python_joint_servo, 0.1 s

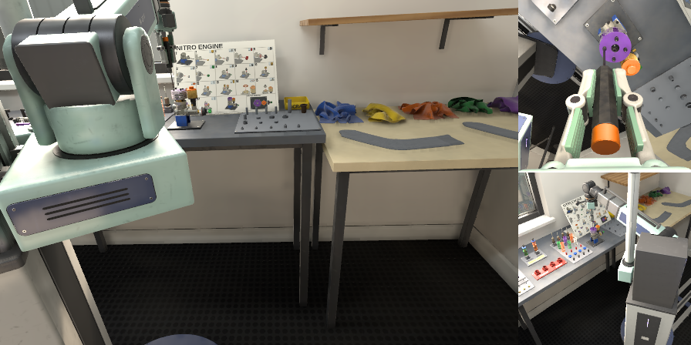R joints -67 108 68 68 0 -108 134, 269 522 1085, 0 -1 -100, 92 39 0, 17. Torso joints 642. Base. Camera 68 -543 1161, 39 81 -44, 89 -45 -5
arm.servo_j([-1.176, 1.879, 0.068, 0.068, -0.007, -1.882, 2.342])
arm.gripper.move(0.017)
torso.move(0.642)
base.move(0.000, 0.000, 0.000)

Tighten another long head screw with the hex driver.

arm.servo_j([-1.171, 1.877, 0.068, 0.068, 0.004, -1.880, 2.876])
arm.gripper.move(0.000)
